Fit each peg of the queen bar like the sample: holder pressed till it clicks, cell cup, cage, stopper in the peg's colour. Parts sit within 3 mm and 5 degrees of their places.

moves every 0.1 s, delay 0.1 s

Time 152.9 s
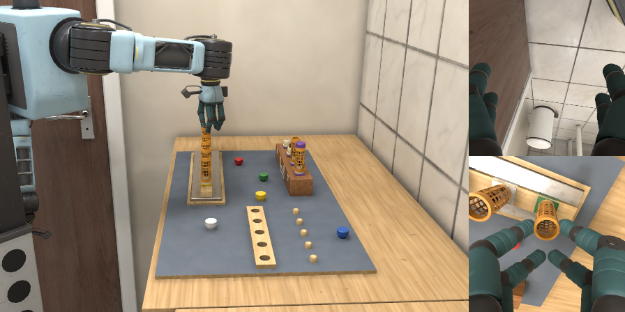C520 R481608627501600500460500592021t519481631i519518631m481509628r481491628e486543550 L321716612471595511509514401112t519566631i519434631m481434631r481566631e329592630

R500493498t500490500i500511500m500514501r500486501
R500484497t500490500i500511500m500514501r500486501
R505476487i500507500m500512501r500489501
R514474472r500493501
R523483456
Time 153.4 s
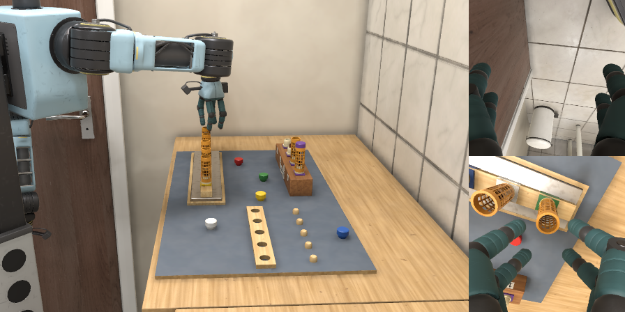C520 R481605626501600500460500592042t519471631i519529632m481526630r481474630e487542549 L321716612471595511509514401112t519566631i519434631m481434631r481566631e329592630

R529498445e519495448
R531512441
R532520440
R531523441
R530524441
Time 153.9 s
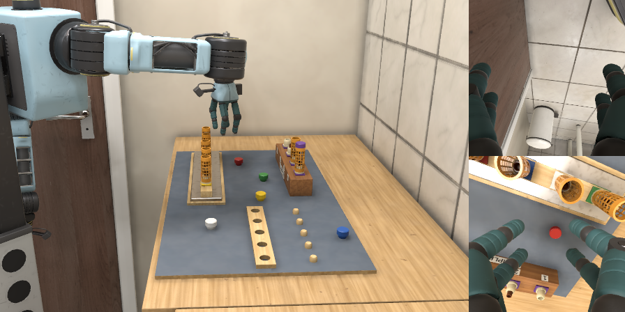C520 R494603605501600501460499592045t519469631i519531631m481530631r481469631e495540528 L321716612471595511509514401112t519566631i519434631m481434631r481566631e329592630

R530524441
R530524441
R531524441
R531524442e492497459
R530524442
